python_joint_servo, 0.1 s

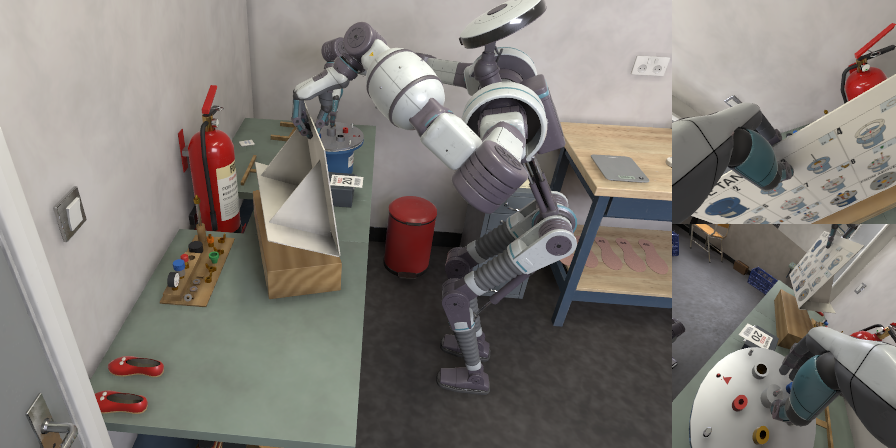R joints 100 52 -59 106 107 -77 -43, 664 -143 219, 2 4 -100, -6 100 3, 45, tips 21 25 153, 30 90 154, 6 91 155. L joints 15 99 47 124 79 -93 62, 571 461 443, 5 2 -100, -89 -45 -5, 0, tips 22 -45 153, 31 -62 155, 5 -64 154. Torso joints 402. Base. Camera 214 1680 1006, 19 -81 -56, -97 -24 3
right.servo_j([1.743, 0.900, -1.036, 1.852, 1.871, -1.351, -0.748])
right.gripper.move(0.045)
right.move_thumb(0.021, 0.025, 0.153)
right.move_index(0.030, 0.090, 0.154)
right.move_middle(0.006, 0.091, 0.155)
left.servo_j([0.254, 1.722, 0.820, 2.165, 1.374, -1.629, 1.084])
left.gripper.move(0.000)
left.move_thumb(0.022, -0.045, 0.153)
left.move_index(0.031, -0.062, 0.155)
left.move_middle(0.005, -0.064, 0.154)
torso.move(0.402)
base.move(0.000, 0.000, 0.000)

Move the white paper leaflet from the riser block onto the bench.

right.servo_j([1.744, 0.900, -1.037, 1.852, 1.870, -1.351, -0.747])
right.move_index(0.030, 0.091, 0.154)
right.move_middle(0.006, 0.091, 0.154)
left.servo_j([0.316, 1.634, 0.831, 2.121, 1.352, -1.699, 0.951])
left.move_thumb(0.024, -0.064, 0.146)
left.move_index(0.029, -0.050, 0.149)
left.move_middle(0.006, -0.057, 0.151)
